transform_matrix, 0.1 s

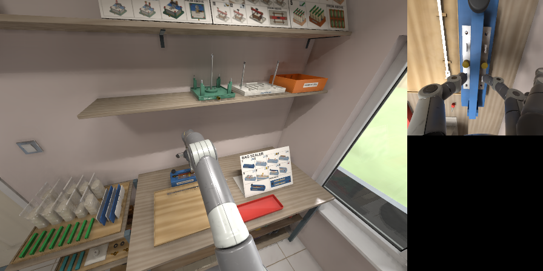R 777 3 125, 0 0 -100, 100 -1 0, 34, tips 0 -30 175, 30 125 157, 0 27 178, -30 123 159. Base. Camera 26 131 886, 81 -25 -53, -29 -96 0
matrix: 0.008 1.000 -0.001 0.777 1.000 -0.008 0.000 0.003 0.000 -0.001 -1.000 0.125; gripper: 0.034; thumb: 0.000 -0.030 0.175; index: 0.030 0.125 0.157; middle: 0.000 0.027 0.178; ring: -0.030 0.123 0.159
base: 0.000 0.000 0.000

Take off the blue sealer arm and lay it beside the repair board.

matrix: 0.008 1.000 0.000 0.777 1.000 -0.008 0.000 0.003 0.000 0.000 -1.000 0.114; index: 0.030 0.124 0.157; ring: -0.030 0.125 0.156
